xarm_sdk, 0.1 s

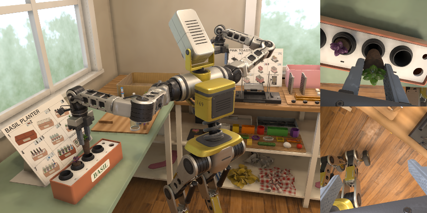R 281 -350 1117, 0 0 -100, 0 -100 0, 110. L 80 602 996, 0 -1 -100, 54 -84 0, 32. Base. Camera -1014 868 1583, 79 -47 -39, -53 -85 -6
right.set_servo_cartesian([280.9, -349.8, 1116.5, -179.9, 0.0, 0.0])
right.set_gripper_position(850)
left.set_servo_cartesian([79.5, 601.9, 995.6, 179.9, 0.4, 32.6])
left.set_gripper_position(245)
base.move(0.0, 0.0, 0.0)

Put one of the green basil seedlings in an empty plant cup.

right.set_servo_cartesian([280.9, -349.7, 1116.5, -179.9, 0.0, 0.0])
left.set_servo_cartesian([79.5, 601.8, 974.6, 180.2, -0.1, 32.7])
left.set_gripper_position(200)
